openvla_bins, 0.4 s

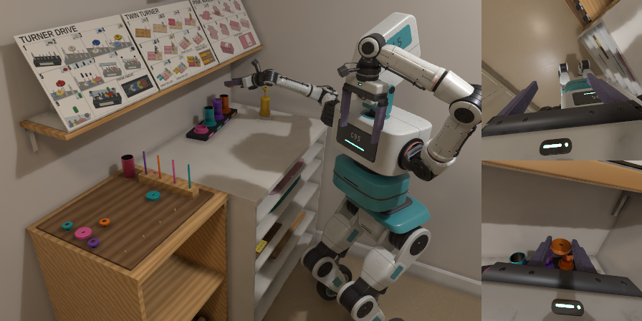R -52 -400 2104, -74 -5 67, 64 -36 68, 51. L 363 -92 1267, -1 88 48, -47 -43 77, 128. Base. Camera 876, 0 -88 -48

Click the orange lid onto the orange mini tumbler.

119 132 184 124 137 128 80 128 128 128 128 128 128 255 128 128 128
